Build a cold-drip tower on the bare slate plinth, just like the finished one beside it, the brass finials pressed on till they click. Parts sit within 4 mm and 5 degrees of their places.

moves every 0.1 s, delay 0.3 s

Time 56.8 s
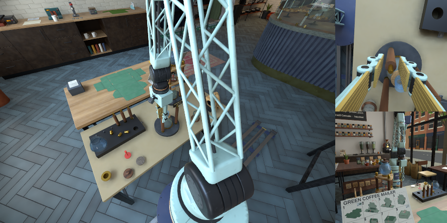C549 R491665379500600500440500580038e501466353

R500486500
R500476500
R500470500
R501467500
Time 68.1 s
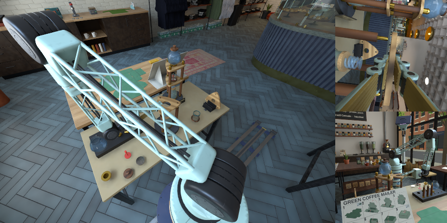C549 R485652394580500560500400500011e410535349

R500506499
R500505500
R500505500
R500505500
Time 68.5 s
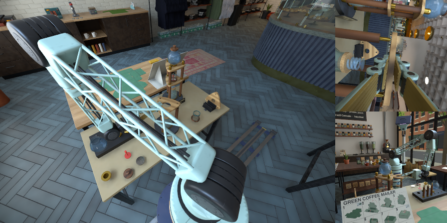C549 R485654394580499560500400499011e408538349

R500506500
R500506500
R500506500
R500505500
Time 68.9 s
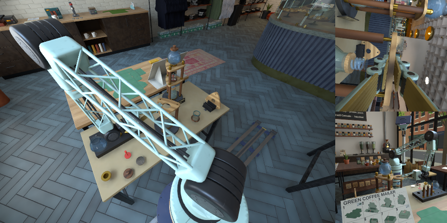C549 R485657394580500560500400499011e408540350

R500505500
R500505500
R500505500
R500505500
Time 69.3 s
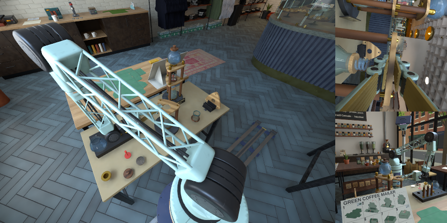C549 R486659394580499560500400499011e407543351

R500505500
hold
R500500500
hold
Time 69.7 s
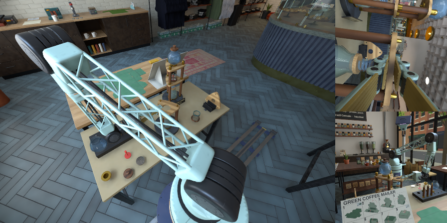C549 R485661394580499560500400499011e406545351

hold
hold
hold
hold
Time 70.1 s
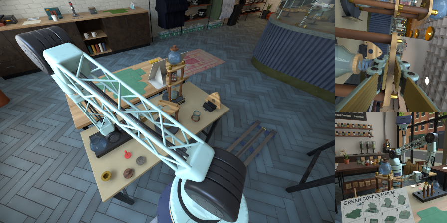C549 R485661394580499560500400500011e406544351

R500500500500500500515
hold
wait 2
R499500499
R492500495
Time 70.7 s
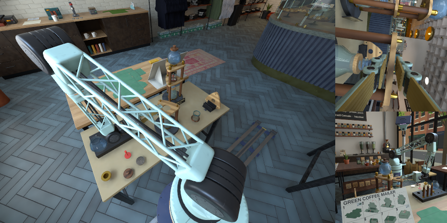C549 R485661394580499560500400500026e406545351

R485500489
R477500483
R474499480
R475492481499500502500
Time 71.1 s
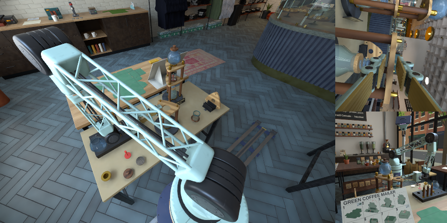C549 R482661392580499560500400499026e404544348

R480485485498500504506
R490477492497502506500
R500474498496505507512
R513475504494510508500
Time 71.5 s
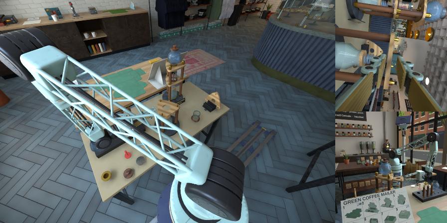C549 R472658384579502561502400501027e400538335

R523480507493513510508
R527486509492514510500
R528488508492514510506
R528490508492514511500
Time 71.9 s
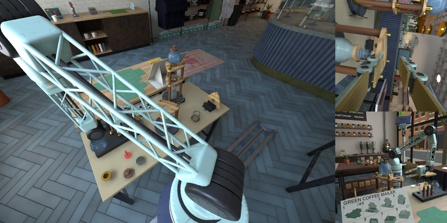C549 R476649385584516551514401508045e413517337

R530490509492513512506
R529491509493513513500
R528493509493512514506
R529494509493511515500
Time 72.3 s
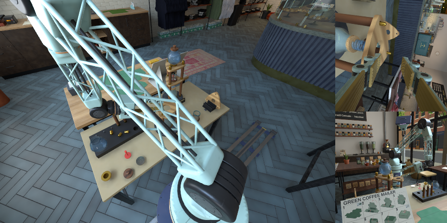C549 R488644388588535531532406515057e434499346

R529493509494511515505
R528494508494511515500
R527494508494511515506
R528494508496509516500
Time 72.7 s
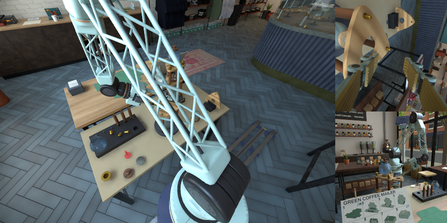C549 R500641392583555511553417517068e458484352

R528494509498508517506
R530494509498508517500
R530494510499508517500
R531494510501507517500
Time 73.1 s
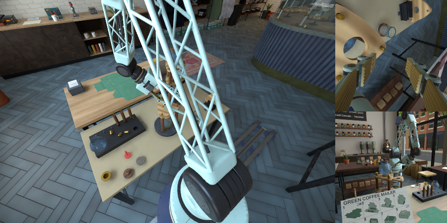C549 R512639396568573496573433513080e483472353

R531493509502506517500
R532494510503505516500
R532496511504505515503
R534498511505505514500
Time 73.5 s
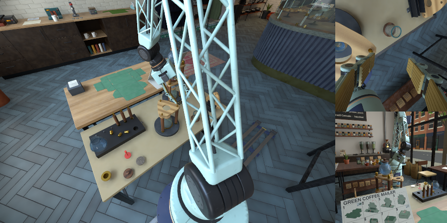C549 R525636400547587489588453504080e506463349

R535502512506504513500
R536505512507503513500
R537514511507502512500
R538524512507502511500
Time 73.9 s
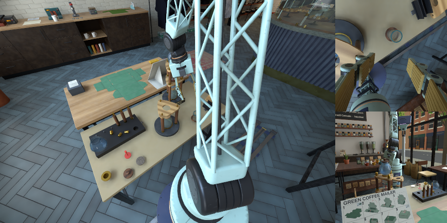C549 R539636405527596492596473495083e525458345

R534536512506501509500
R527546509505499508500
R517553505504497506500
R510556503502496504500
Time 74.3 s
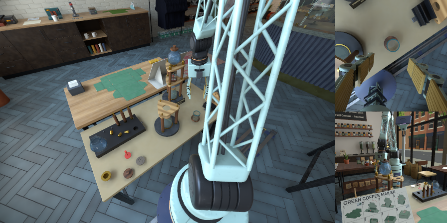C549 R555645410509600499599491491083e541460349

R503555501501496502500
R500552499499496501500
R498542498499497501500
R498529499499498501500
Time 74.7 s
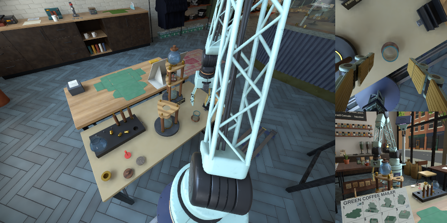C549 R560668411501600502600499495083e552473368

R499515499
R500506500
R500501500
hold
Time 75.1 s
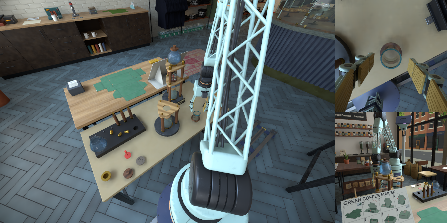C549 R560681411500600499600500499083e554483379

hold
R499505499
R500511499
R500519500
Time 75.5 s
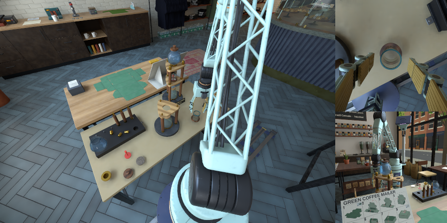C549 R560682411500600500600500499083e554483379

R500524500
R499523500
R500517499
R500509500
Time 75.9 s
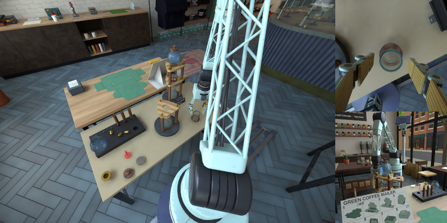C549 R560689411500600500600500499083e555489385

R500504500
hold
R500500500501500500460
R500500500500500500460
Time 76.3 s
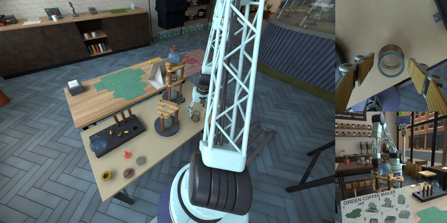C549 R560694411500600500600500499083e556493388

R500500499500500500460
hold
R500500500500500500460
R500500500500500500460
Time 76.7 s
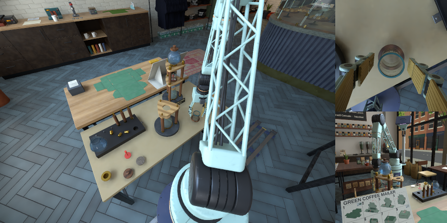C549 R560694411500600500600500499071e556493388

R500500500500500500490
R500494500500500500490
R500485501500500500490
R500471500
